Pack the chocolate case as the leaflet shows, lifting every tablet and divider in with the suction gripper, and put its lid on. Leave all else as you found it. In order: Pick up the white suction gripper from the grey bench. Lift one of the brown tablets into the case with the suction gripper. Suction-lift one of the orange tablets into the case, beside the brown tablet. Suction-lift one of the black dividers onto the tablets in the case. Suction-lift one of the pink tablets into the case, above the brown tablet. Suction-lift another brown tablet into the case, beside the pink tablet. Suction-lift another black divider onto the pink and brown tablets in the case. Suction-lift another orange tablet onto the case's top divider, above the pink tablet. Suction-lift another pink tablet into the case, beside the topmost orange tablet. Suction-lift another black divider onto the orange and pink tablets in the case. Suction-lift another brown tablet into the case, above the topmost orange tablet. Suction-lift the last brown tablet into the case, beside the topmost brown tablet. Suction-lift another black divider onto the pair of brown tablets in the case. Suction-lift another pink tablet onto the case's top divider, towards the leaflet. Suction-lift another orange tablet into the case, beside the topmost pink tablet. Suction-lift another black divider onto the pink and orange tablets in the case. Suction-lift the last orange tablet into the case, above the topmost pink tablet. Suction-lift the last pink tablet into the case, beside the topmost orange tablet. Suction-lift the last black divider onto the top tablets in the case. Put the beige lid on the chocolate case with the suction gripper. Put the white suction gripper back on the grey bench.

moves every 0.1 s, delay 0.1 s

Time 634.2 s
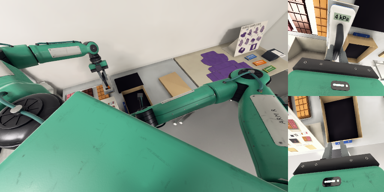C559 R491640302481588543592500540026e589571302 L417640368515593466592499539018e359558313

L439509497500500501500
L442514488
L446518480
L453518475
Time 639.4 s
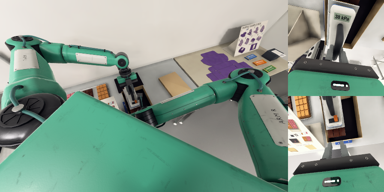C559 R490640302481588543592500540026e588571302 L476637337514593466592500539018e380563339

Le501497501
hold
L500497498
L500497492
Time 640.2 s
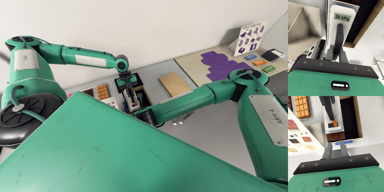C559 R490642303481588543592500540026e587572302 L476639333514593466592500539018e380564339

R491531524 L499524498
R489533528e491519499 L498526498
R490528525e491517499 L497522498500499501500
R492518515 L499512498
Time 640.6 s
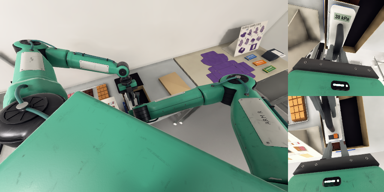C559 R485656314482588543592500540026e583579301 L475651332514593466592500539018e382568339

R494506505 L500503498500500500500
R492501497 L501499498e503498502
R488500493
R489499494
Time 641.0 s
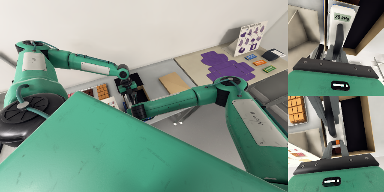C559 R481658315481588543592500540026e579581302 L475653332514593466592500539018e382568340

R494499496
hold
R500499498
hold
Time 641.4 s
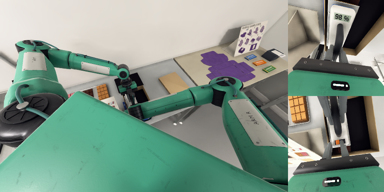C559 R479658315481588543592500540026e578582302 L476653332514593466592500539018e382568340

hold
R500493499 L500492499
R502486499 L500484499
R507476501 L500474498
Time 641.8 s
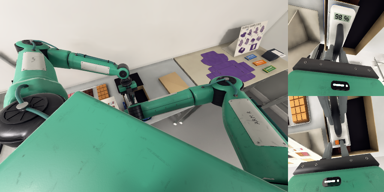C559 R480655315481588543592500540026e578580303 L476650332514593466592500539018e382567339

R513469503 L500470498
R514474504 L500474498
R512484503 L501483498
R508492500 L500491498
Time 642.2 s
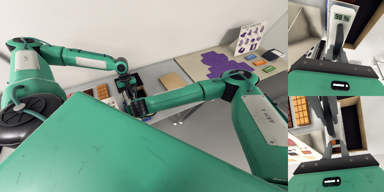C559 R485645317481588543592500540026e584572303 L475640332514593466592500540018e379564338

R505497494
R508499482 L500498499
R512500471 L500498500
R513500468 L500497503
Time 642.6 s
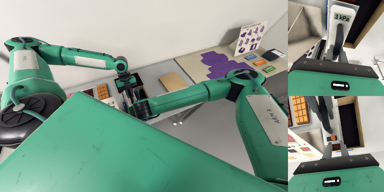C559 R488645310481588543592500540026e587572302 L475640332514593466592500539018e380564338

R513499471e509506496 L499497509
R510499483 L497498519
R509498496 L494498529
R513496504 L492498535e504495503
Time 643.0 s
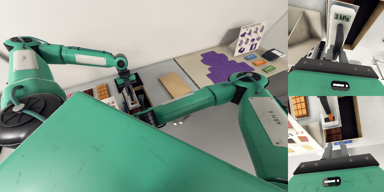C559 R493644303481588543592500540026e590573301 L473639341514593466592500539018e379563338

R519494506 L490498537
R523493507 L483498534
R525493508 L472498529
R523493508 L456497523
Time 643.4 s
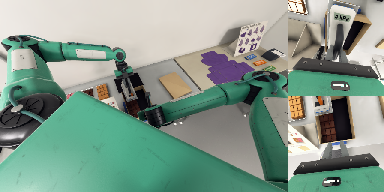C559 R502642307481588543592500540026e600569297 L465640356514593466592500539018e377562336

R520493507 L443497519
R515495504 L434498516
R510496502 L432498513
L430500512
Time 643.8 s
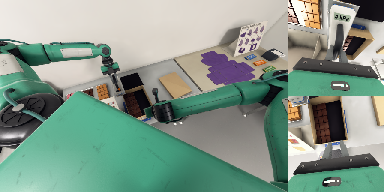C559 R509640310481588543592500540026e608565294 L437640363515593466592500539018e365560322

L429502511
R501500499 L427506507
L428512501
L432518491
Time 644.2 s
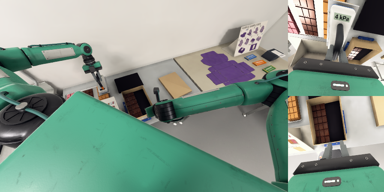C559 R509640310481588543592500540026e609565293 L405643366515593465592500539018e356558309

L437521483e488497477
Re500501499 L442520479e490499477
L449517478
L464512484
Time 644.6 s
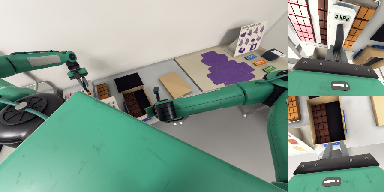C559 R510640310481588543592500540026e609565293 L380653358515593466592500539018e352557298

L478507489
L491501495
hold
hold
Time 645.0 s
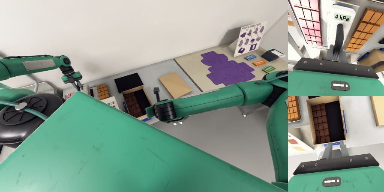C559 R510640310481588543592500540026e609565293 L374655356514593465592501539018e351556296

hold
L503498492
L506501484
L509507478
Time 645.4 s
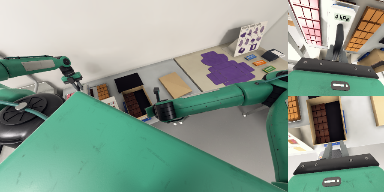C559 R510640310481588543592500540026e609565293 L375656353514593465592501539018e350555294

L510513476501500500500
L507515483
L504513493
L502507499
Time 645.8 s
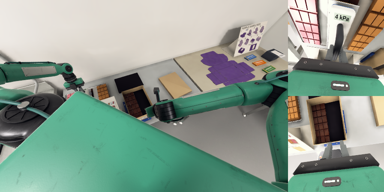C559 R510640310481588543592500540026e609565294 L378663346514593466592500539018e350555294

hold
L500499499
L501494500
L507481502
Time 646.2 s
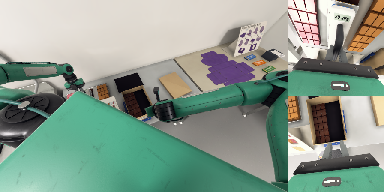C559 R509640310481588543592500540026e609565293 L378662346514593466592500539018e350555294

L515466504
L527455508
L535452512
L540458515
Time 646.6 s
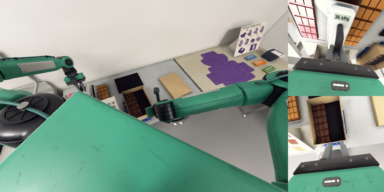C559 R510640310481588543592500540026e609565293 L388646351514593466592501539018e349554292

L542468517
L543481517
L543490517
L543494516
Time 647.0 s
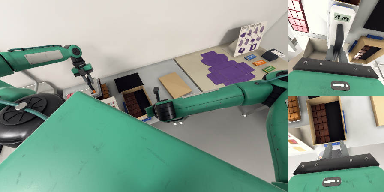C559 R510640310481588543592500540026e609565293 L407638359514593466592501539018e353556302

L543495515
L543496515
L543497516500500499500
L544497514
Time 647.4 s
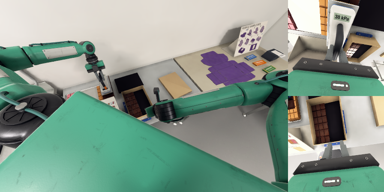C559 R509640310481588543592500540026e609565293 L425638366515593466592500539018e361559317

L545497510e522503532
L550496499
L555495487
L560497474
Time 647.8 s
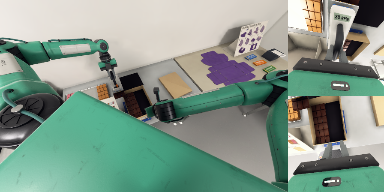C559 R509640310481588543592500540026e608565293 L447637367515593466592500540018e370561328

L562497467
L564496464e530503528
L563496463
L559496466
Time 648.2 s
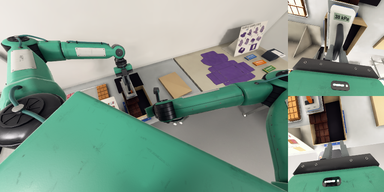C559 R509640310481588543592500540026e608565293 L475638353515593467592500540018e383563341

L552497470
L538497478
L522497486
L509497492
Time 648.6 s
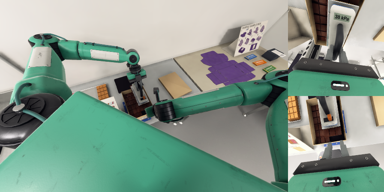C559 R509640310481588543592500540026e607565293 L492638344515593466592500539018e394566348

L502497497e505496503
Le503496502
hold
hold
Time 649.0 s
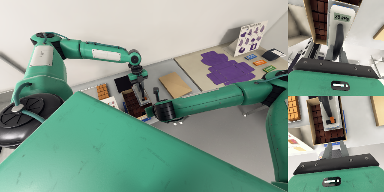C559 R509640310481588543592500540026e608565293 L492637343515593466592499539018e395565349

R503499499 L506496494
R505500500 L510497490500500501500
R506504503 L509501491
R504510507 L505506495
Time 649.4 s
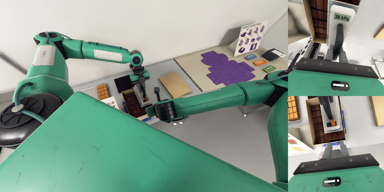C559 R510641311481588543592500540026e609565293 L495638341514593466592500539018e398565351

R497521516 L503516498
R490530524 L503524499
R488532527 L502526500
R489528525 L502522500
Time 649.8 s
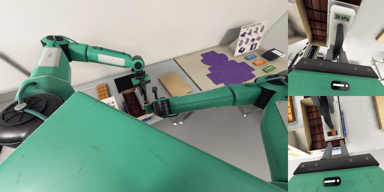C559 R507652321481588543592500540026e605572294 L497648341514593466592500539018e401570351

R493518515 L502513499
R495508505 L501504498
R492501497
R489499494 L500498498
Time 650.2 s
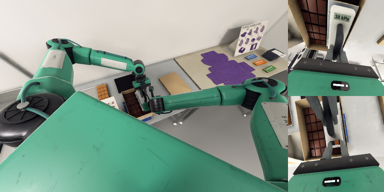C559 R504658325481588543592500540026e600575296 L497652341514593466592501540018e402572351

R490499495
R494499497
R498499497
hold
